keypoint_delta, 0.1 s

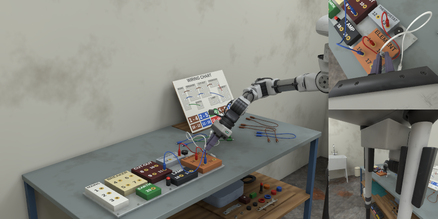R 179 693 1653, -62 77 -14, -22 0 98, 10. Base. Camera 772, -1 30 95, 100 2 0

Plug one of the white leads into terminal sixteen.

R498510497498500510502500490 B500500500
